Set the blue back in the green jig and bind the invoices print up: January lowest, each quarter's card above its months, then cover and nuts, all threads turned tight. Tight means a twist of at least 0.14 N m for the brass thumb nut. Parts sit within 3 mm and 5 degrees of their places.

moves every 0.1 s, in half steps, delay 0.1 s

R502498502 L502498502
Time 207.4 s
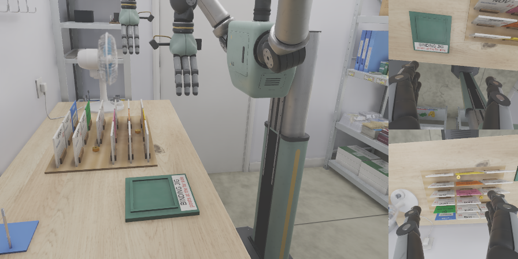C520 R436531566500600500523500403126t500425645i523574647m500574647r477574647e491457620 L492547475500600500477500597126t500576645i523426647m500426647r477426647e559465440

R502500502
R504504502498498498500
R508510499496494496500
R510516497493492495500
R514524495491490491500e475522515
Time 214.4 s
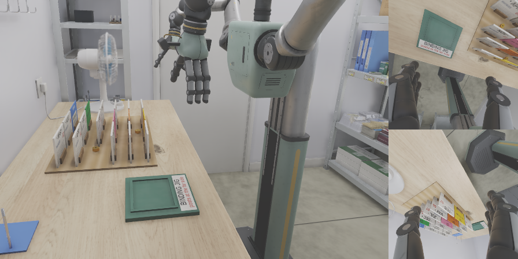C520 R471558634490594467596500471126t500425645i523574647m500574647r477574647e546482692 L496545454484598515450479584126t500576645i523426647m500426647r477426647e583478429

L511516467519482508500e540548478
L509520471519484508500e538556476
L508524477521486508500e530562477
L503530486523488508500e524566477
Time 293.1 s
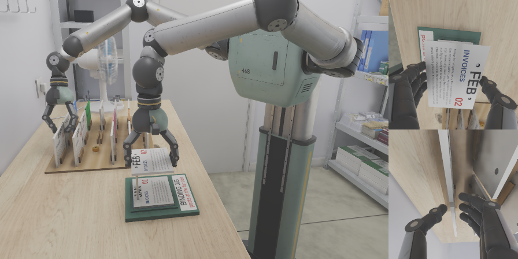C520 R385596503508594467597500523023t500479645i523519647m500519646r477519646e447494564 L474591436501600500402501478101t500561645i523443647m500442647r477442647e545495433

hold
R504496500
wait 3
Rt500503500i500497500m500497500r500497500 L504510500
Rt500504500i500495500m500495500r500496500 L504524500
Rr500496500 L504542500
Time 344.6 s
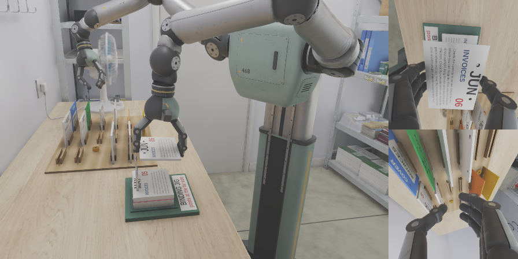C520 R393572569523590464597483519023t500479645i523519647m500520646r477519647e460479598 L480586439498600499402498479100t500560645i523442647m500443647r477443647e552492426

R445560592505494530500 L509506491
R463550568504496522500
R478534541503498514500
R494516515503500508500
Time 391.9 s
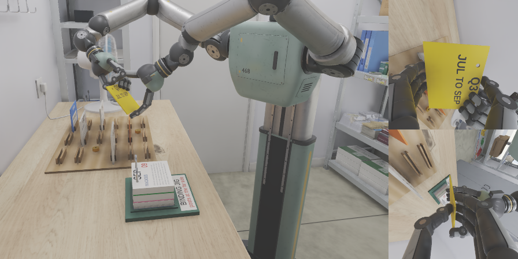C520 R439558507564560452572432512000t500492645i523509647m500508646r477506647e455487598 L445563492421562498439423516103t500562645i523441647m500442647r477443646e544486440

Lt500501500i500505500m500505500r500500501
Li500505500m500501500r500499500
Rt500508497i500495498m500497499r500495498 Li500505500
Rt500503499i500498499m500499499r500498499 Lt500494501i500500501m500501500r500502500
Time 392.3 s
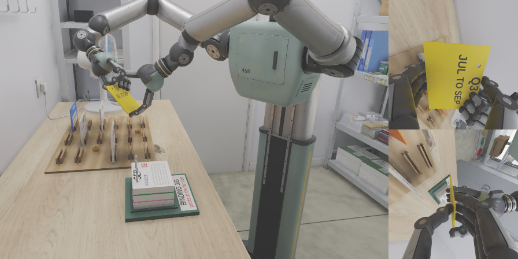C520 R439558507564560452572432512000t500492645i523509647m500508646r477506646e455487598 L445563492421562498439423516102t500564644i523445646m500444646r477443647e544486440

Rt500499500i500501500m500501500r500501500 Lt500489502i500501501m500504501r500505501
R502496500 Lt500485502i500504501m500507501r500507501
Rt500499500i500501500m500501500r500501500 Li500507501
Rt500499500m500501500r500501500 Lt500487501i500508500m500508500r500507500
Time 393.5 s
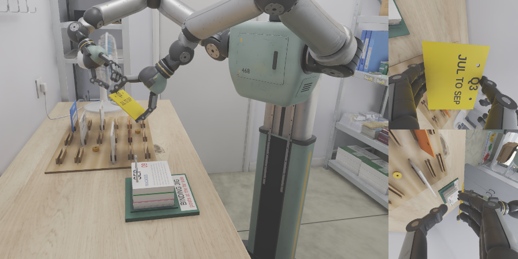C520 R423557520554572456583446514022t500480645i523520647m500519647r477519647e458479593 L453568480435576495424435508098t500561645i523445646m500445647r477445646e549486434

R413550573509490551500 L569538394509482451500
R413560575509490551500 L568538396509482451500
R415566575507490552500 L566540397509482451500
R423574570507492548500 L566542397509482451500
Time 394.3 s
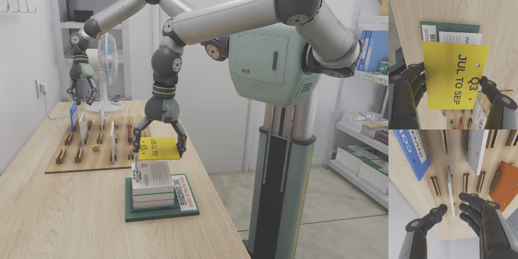C520 R391583545509594467598499522022t500479645i523520647m500519647r477519647e458478589 L480587439495600500402495481098t500561645i523445646m500445647r477445646e554492425

L511508489499498494500
L506500499
hold
hold
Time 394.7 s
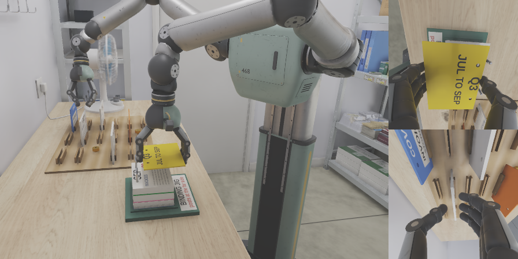C520 R391583546507594466598500522022t500479645i523520647m500519647r477519647e458478589 L481588438498600500402498480098t500561645i523445646m500445647r477445646e553492426

hold
hold
R504508500 L496498498
R504520502500498500500 L488500497498500502500
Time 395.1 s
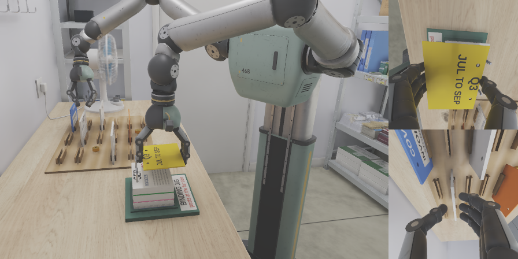C520 R391584545507594467598500522022t500479645i523520647m500519647r477519647e457478589 L481588438498600500402498480098t500561645i523445646m500445647r477445646e552492426

R504538502 L475504495498498504500
R502550500 L469504493498498504500
R502544500 L477504494
R504528502 L490502497500500504500
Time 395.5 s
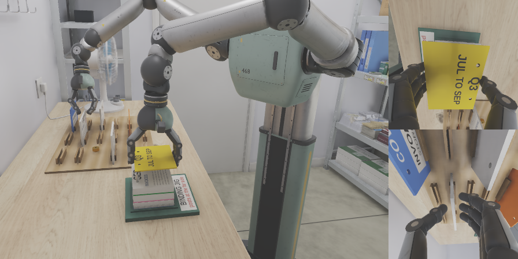C520 R391594545508594467597499523022t500479645i523520647m500519647r477519647e454483588 L475590436496600499402496479098t500561645i523445646m500445647r477445646e549494429

R506510501 L500502498
R506498499 L504504500
L504508502
L502508502
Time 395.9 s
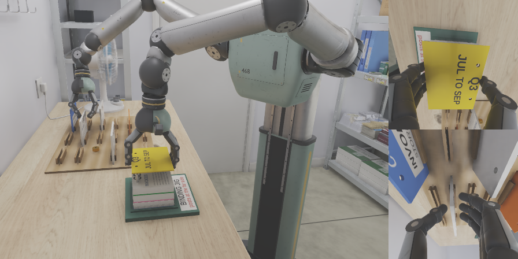C520 R391595545508594467597500523022t500479645i523520647m500519647r477519647e453484588 L474591436495600499402495479098t500561645i523445646m500445647r477445646e549495428

L502504500
hold
hold
Rt500502500i500497500m500498500r500498500 L504516500
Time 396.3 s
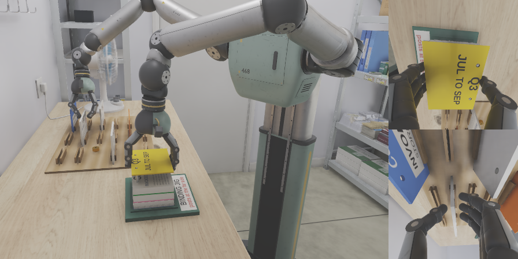C520 R391596545508594467597500523022t500479645i523520647m500519647r477519647e453484588 L474592436495600499402495479098t500561645i523445646m500445647r477445646e549495428

Rt500505500i500494500m500495500r500495500 L504532502
Ri500494500r500495500 L502528502
Rt500505500i500493499m500495500r500494500 L502514500
Rt500505500i500493499m500495500r500494500
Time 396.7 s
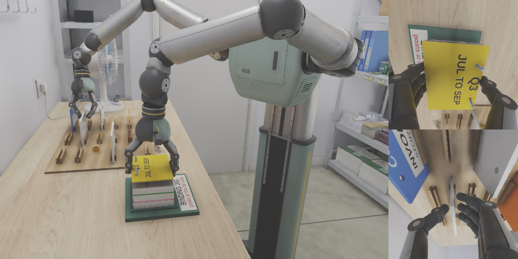C520 R391596545508594467597500523013t500484645i523514647m500514647r477514647e453484588 L474597436495600499402495479098t500560645i523445646m500445647r477445646e548499428

Rt500505500i500494500m500495500r500494500
Rt500505500i500495500m500495500r500494500
Rt500505500i500495500m500495500r500494500
Rt500500499i500499500m500495500r500495500
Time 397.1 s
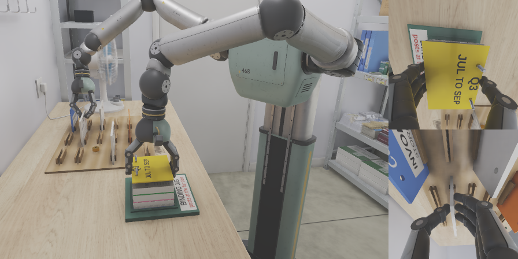C520 R391596545508594467597500523004t500488645i523509647m500509647r477508647e453484588 L474597436495600499402495479098t500560645i523445646m500445647r477445646e548499428

Rt500501499i500498499m500499499r500498499
Rt500506497i500497498m500498498r500497498
Rt500511496i500495498m500498499r500497498
R504494500t500513495i500494498m500496499r500495498 Lt500491501i500505501m500505501r500505501
R504476500 Lt500497500i500502500m500502500r500502500
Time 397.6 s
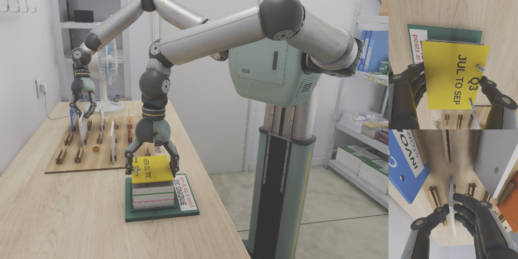C520 R391596545508594467597500523003t500488645i523508647m500508646r477507647e453484588 L474598436495600499402495479098t500560645i523445646m500445647r477445646e548499428

R504450500m500495498 Lt500501500i500499500m500499500r500499500
R504412500r500493497
R508386499 Lt500501500i500499500m500499500r500499500
R520382502 L504490500i500499500m500499500r500499500
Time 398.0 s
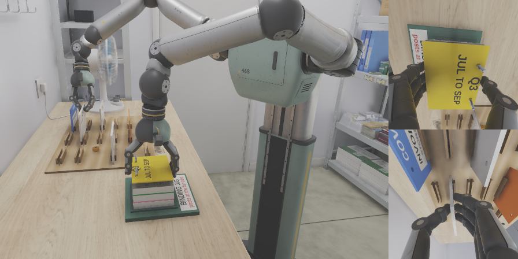C520 R391582545508594467597500523002t500489645i523508647m500508647r477508647e459475589 L474598436495600499402495479102t500563645i523443646m500444646r477444646e548499427

R532398503 L502476502t500503500i500497500m500497500r500497500
R541434492499502492500 L498440520497502508500t500506500i500493500m500493500r500493500
R549466473498504482500 L492410541494506517500t500508500i500490500m500490500r500490500
R565484447495506468500 L485412570491510529500t500506501i500491500m500489500r500489500
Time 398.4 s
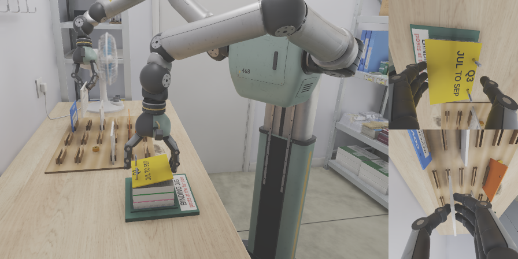C520 R398564544511594466598497521002t500489645i523508647m500508647r477508647e467467592 L473589439490600497402490480110t500566645i523439647m500439647r477439646e551492428

R580486423493508456500 L478428597490514541500i500492500m500492500r500492500
R592488414493510450500 L475438607491516547500t500503500e519464506
R595484410491510449500 L473438609489518547500
R595486412491510449500 L474440611489518547500
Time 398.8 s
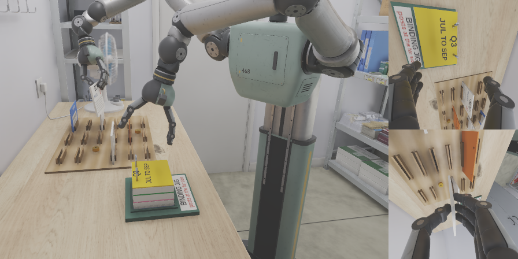C520 R416562528537584461593466516002t500489645i523508647m500508647r477508647e463473593 L467573459460591492409460493125t500571645i523429646m500429647r477429646e555483429

R592486416491510451500 L470444614489516547500
R581488425491510457500 L461452609489516547500
R564490441492508465500 L456460597491516545500
R542492461496504476500 L462472574492512535500e469498546
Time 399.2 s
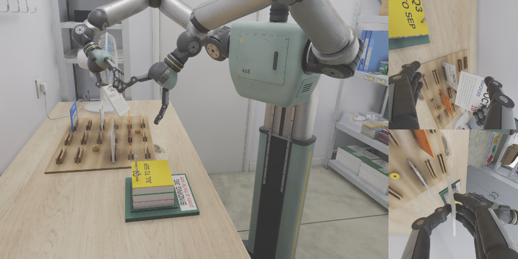C520 R435559511560566454577438512002t500489645i523508647m500508647r477508647e456485597 L457561483431571491428431508126t500573645i523429646m500429647r477429646e550480439

R520494482497502490500 L475484547494508523500
L490492521
R506498497 L501498506500502504500
hold
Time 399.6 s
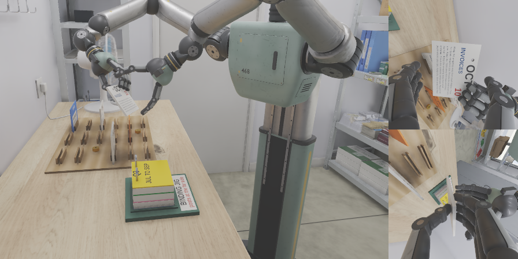C520 R439558507564560453573432512002t500489645i523508647m500508647r477508647e455487598 L451558492421561492439422514126t500573645i523429646m500429647r477429646e547480443

hold
hold
hold
L496506496500504504500t500497500i500502500m500502500r500502500
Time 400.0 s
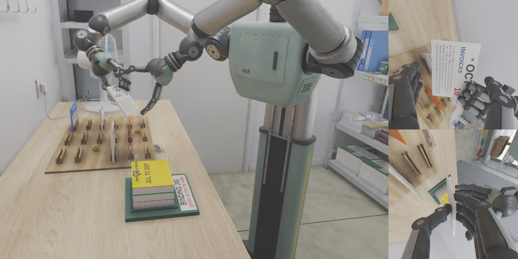C520 R439558507564560452573432512002t500489645i523508647m500508647r477508647e455487598 L451558492421560492439422514126t500573645i523429646m500429647r477429646e547480443

Rt500510496i500493497 L485512494503508506500t500494500i500505500m500505500r500506500
L477520492503508506500t500494500i500505500m500505500
L471522495t500496500i500505500m500505500r500505500
L480516500500502502500t500497500i500505500m500505500r500505500
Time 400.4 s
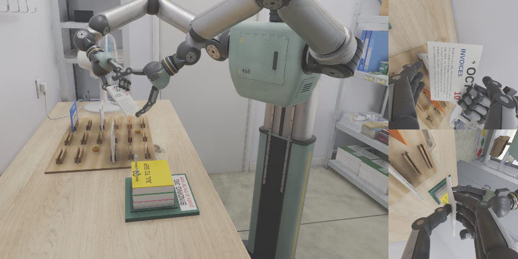C520 R439558507564560452573432512002t500489645i523508647m500508647r477508647e455487598 L447562491419558496442420516116t500567645i523434647m500434647r477435647e545485440

L492506503i500505500m500504500r500505500
Lt500497500i500505500m500504500r500505500
Lt500497500i500505500m500504500r500505500
Lt500496500i500505500m500504500r500505500
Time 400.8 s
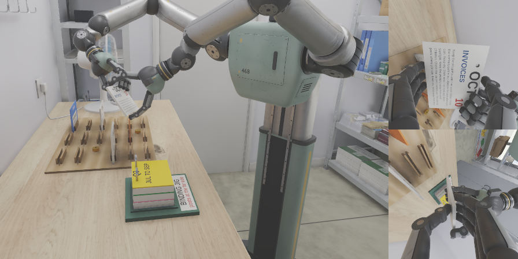C520 R439558507564560452573432512002t500489645i523508647m500508647r477508647e455487598 L445564491418558497443420517108t500565645i523440647m500439647r477440646e544486440

Lt500496500i500505500m500504500r500505500
Lt500496500i500501500m500505500r500501500
Lt500501500
Lt500498500i500502500m500501500r500503500
L504496500t500493502i500505501m500502501r500506501
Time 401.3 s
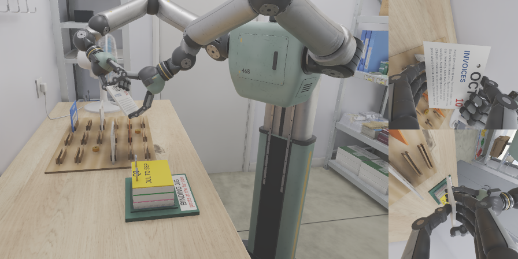C520 R439558507564560452573432512002t500489645i523508647m500508647r477508647e455487598 L445564491418557497443420517103t500563645i523443646m500443647r477443646e544486440

Lt500487502i500507501m500504501r500507501
Lt500487502i500507501m500506501r500507501
Rt500505498i500496498m500497498r500496498 Lt500487501i500508501m500507501r500509501
Rt500501500i500499500m500499500r500500501
R502498502t500499500i500501500m500501500r500501500
Rt500499500
Rt500499500i500501500m500501500r500501500
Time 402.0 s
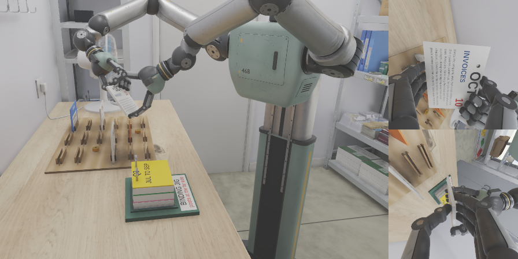C520 R439558507564560452573432512005t500487645i523510647m500510647r477509648e455487598 L445563491418557497443420516100t500561645i523443647m500443647r477443646e545486440

Rt500499500i500501500m500501500r500501500
R500492504t500495500i500505500m500505500r500505500
R493484511t500490499i500509499m500508499r500509499
R486480516500500504500t500492500i500509499m500508500r500509499 L509500493502498496500
R480480520501498510500t500495500m500506500 L518506478503496490500
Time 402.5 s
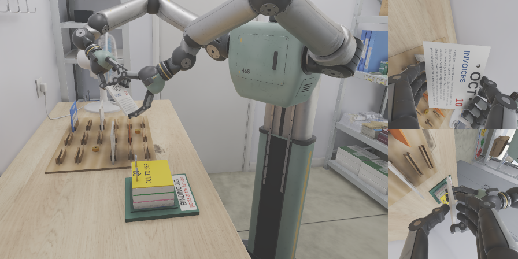C520 R436556509563561452573433512018t500481645i523516647m500516646r477516647e456486598 L445564490419558497442420516100t500561645i523443647m500443647r477443646e545486440

R480496518504494524500i500503500 L533514454506492477500
R485522512506492540500 L553524426506488463500e529492467
R488546505507490552500 L564530405509484453500e534490464
R492560503510488557500 L568532398511482451500
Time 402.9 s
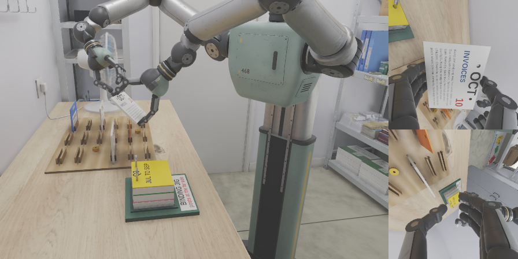C520 R431561512547577457588454514022t500479645i523519647m500519647r477519647e461476594 L455569476436577494423436506100t500561645i523444647m500443647r477444646e551484433

R494574503510488559500 L568534396511480449500
R496586502508490559500e503490490 L570536396508480447500
R496582504507492550500e490512501 L570540396508482445500
R498562504506494534500e487514493 L568542396510482447500
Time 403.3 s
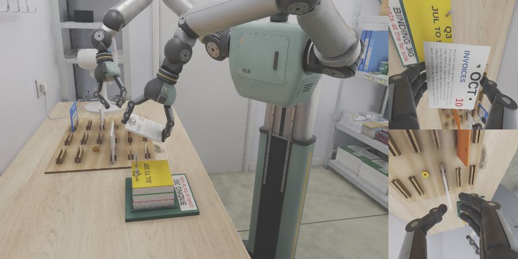C520 R429578513515592465598492520023t500479645i523519647m500519647r477519647e463472592 L471578454470595495405470490100t500561645i523444647m500444647r477444646e556486427

R500538502504496520500 L559544409509482453500
L547540429506486465500
R504500500 L533532454504492477500
L516514480501498490500
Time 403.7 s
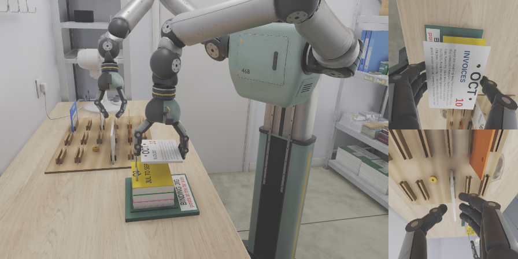C520 R428584513508594467597500522023t500479645i523519647m500519647r477519647e462473590 L481587438497600499402497479100t500561645i523444647m500444647r477444646e554491426

hold
R504498502
hold
hold
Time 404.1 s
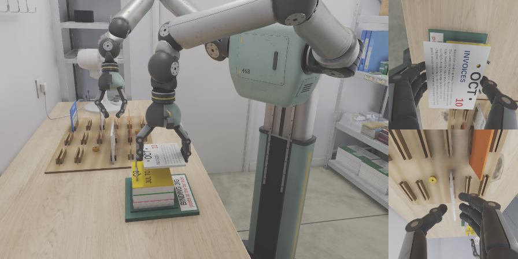C520 R429584513508594467598500522023t500479645i523519647m500519647r477519647e462473590 L482587438499600499402499479100t500561645i523444647m500444647r477444646e553491426

hold
R502508500 L496500498
R502522500 L488502497
R502538500 L475504495502500500500
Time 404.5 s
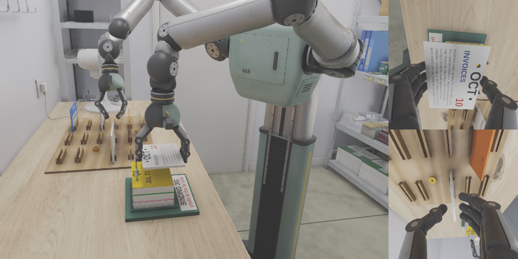C520 R429586513508594467597499522023t500479645i523519647m500519647r477519647e461474590 L480588437499600499402499479100t500561645i523444647m500444647r477444646e551492427

R502550500 L469506493
R502544500 L475504495
R502528502 L488502497
R504510502 L498502498
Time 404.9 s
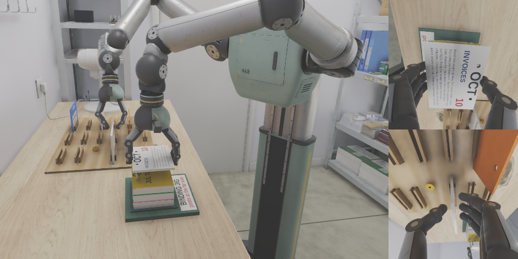C520 R428596513508594467597499522023t500479645i523519647m500519647r477519647e457479587 L474589436499600500402499479100t500561645i523444647m500444647r477444646e547494431

L504504500
L506508499
R504498500 L504508500
L502504500
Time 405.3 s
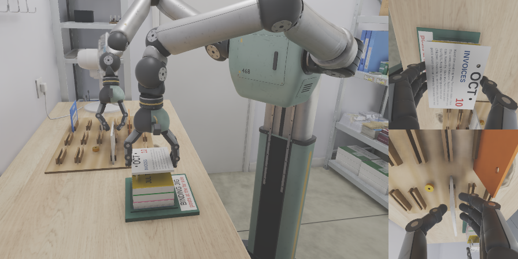C520 R428596513508594467598500522023t500479645i523519647m500519647r477519647e457479587 L474591436499600500402499479100t500561645i523444647m500444647r477444646e547495431

L502500500
hold
hold
Rt500504500i500496500m500496500r500496500 L504514500
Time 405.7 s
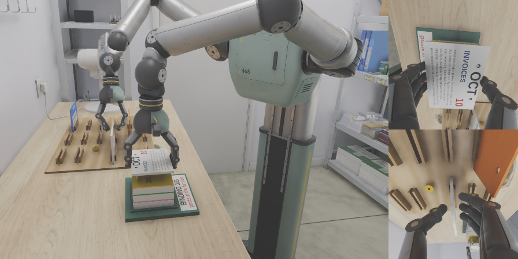C520 R428596513508594467597500522023t500479645i523519647m500519647r477519647e457479587 L474591436499600500402499479100t500561645i523444647m500444647r477444646e547495431

Rt500505500i500495500m500495500r500495500 L504530500
Rt500505500i500495500m500495500r500495500 L504530502502500500500
Rt500505500i500495500m500495500r500495500 L502520502
Rt500505500i500495500m500495500r500495500 L502508500
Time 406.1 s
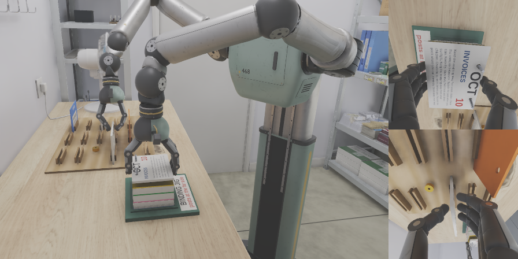C520 R428596513508594467598500522013t500484645i523514647m500514647r477514647e457479587 L474597436499600501402499479100t500561645i523444647m500444647r477444646e546499430

Rt500505500i500495500m500495500r500495500
Rt500505500i500495500m500494500r500495500
Rt500505500i500495500m500494500r500495500
Rt500501500i500494500m500494500r500495500
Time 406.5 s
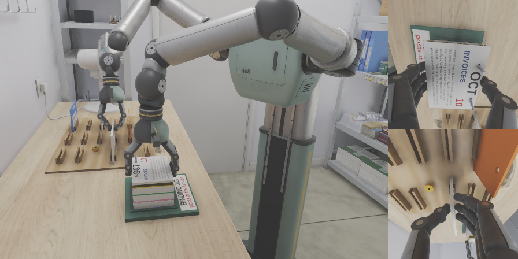C520 R428596513508594467597500522003t500488645i523509647m500509647r477509647e457479587 L474597436499600501402499479100t500561645i523444647m500444647r477444646e546499430

Rt500503499i500499499m500498499r500499499
Rt500507497i500498498m500497498r500498498
Rt500512494i500497497m500496497r500497497
R502494500t500512494i500495498m500495497r500496498 Lt500490501i500505500m500504500r500506500
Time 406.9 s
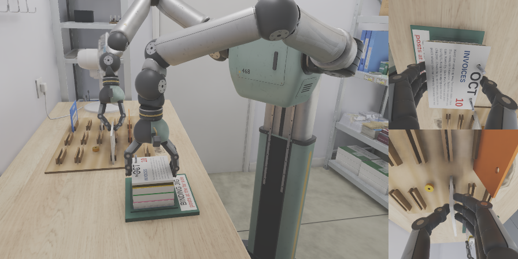C520 R428596513508594467598500522002t500489645i523508646m500508647r477508646e457479587 L474597436499600501402499479100t500561645i523444647m500443647r477444646e546499430

R502476500t500511495m500494497r500495498 Lt500497500i500502500m500501500r500502500
R504450500 Lt500501500i500499500m500499500r500499500
R506416499r500494498
R508388501e536470536 Lt500501500i500499500m500499500r500499500
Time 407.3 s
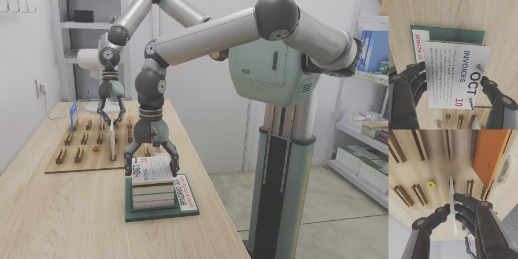C520 R428586513508594467598500522002t500489645i523508646m500508647r477509646e461474590 L474598436499600501402499479103t500563645i523442646m500442647r477442646e546499430

R521382504e541470542 L504490502t500501500
R531398507 L505476506498500502500t500503500i500497500m500497500r500497500
R526434503499500490500 L500438520497502510500t500506500i500493500m500493500r500493500
R516472502498502478500 L494408541496506519500t500508500i500491500m500490500r500491500
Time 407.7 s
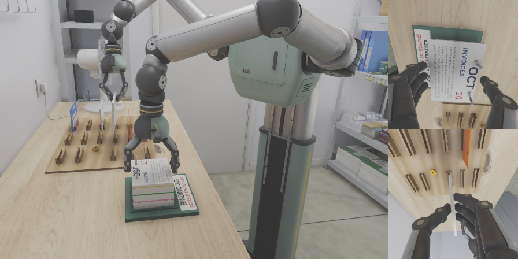C520 R433566514510594466598498522002t500489645i523508647m500508647r477508646e469469599 L474591438496600500402496479109t500566645i523439647m500439647r477439646e548495429

R504492504494508462500 L487410570493510531500t500505501i500492500m500491500r500490500e538440496
R498498502493510450500 L484428596490514541500t500504500i500493500m500494500
R498500500490512443500 L483434608487516548500i500496500
R505494493490512441500 L482432613487516550500
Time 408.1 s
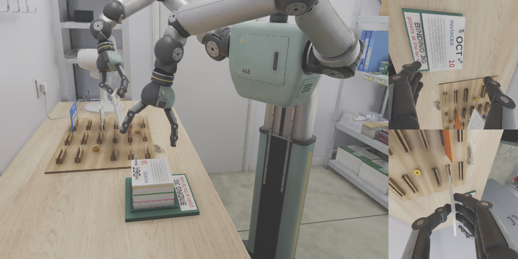C520 R434565514538583460592465516002t500489645i523508647m500508647r477508646e462477598 L469574456467594493406467490124t500571645i523429646m500429647r477429646e556484429

R516480480490512443500 L480434613489516551500
R527468467493510450500 L475440611489518551500
R525472469494508464500 L465450606489516549500e473480549
R518480480496504480500 L456462597489514545500
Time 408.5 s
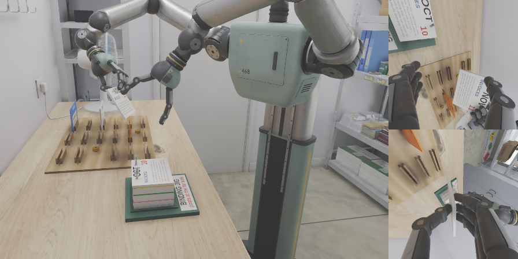C520 R438559508562563453575435512001t500489644i523509647m500508647r477508646e455488598 L461561481434575491425434506126t500572645i523429646m500429647r477429646e554477436

R509490493497502492500 L455478573492512535500
L461494548494508523500
R504498498i500494497r500495498 L476502521497504512500
L490504505
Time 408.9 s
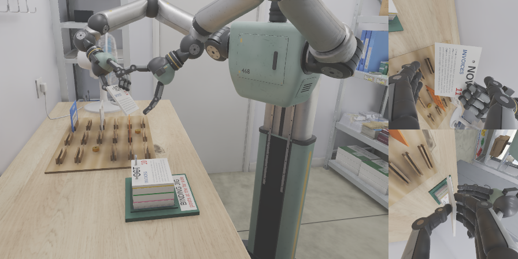C520 R439558507564560452573432512001t500489644i523509647m500508647r477508646e454490599 L452558492421561492439422514126t500572645i523429646m500429647r477429646e547479444

hold
hold
L502498500
hold
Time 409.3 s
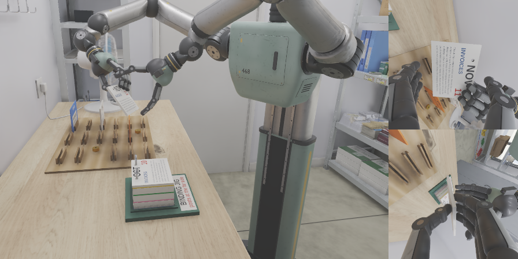C520 R439558507564560452573432512001t500489644i523508646m500508647r477508647e454490599 L451558492421560492439422514126t500572645i523429646m500429647r477429646e547479444

hold
L504498500
L500500498500502500500t500495500i500504500m500503499r500504500
L492506499500504500500t500493500i500505500m500504499r500506500
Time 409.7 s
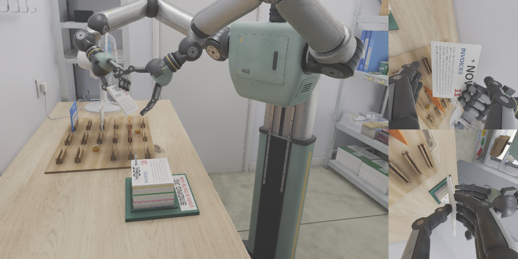C520 R439558507564560452573432512001t500489644i523508646m500508647r477508647e454490599 L451559492421561492439422515124t500571645i523430647m500430647r477430646e547480443

L484514500i500505500m500504500
L476522499502502502500t500496500i500505500m500505500r500505500
L476518499i500505500m500506500r500505500
L488510499500502500500t500498500i500505500r500505500
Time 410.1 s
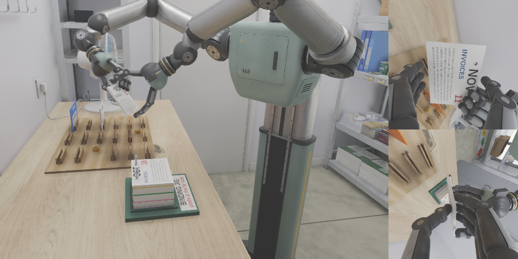C520 R439558507564560452573432512001t500489644i523508646m500508647r477508647e454490599 L446563491420560494440422515111t500565645i523437647m500437647r477437646e544484443

L498502500t500498500i500505500m500505500r500505500
Lt500497500i500505500m500505500r500505500
Lt500497500i500505500m500505500r500506500
Lt500496500i500505500m500505500r500506500
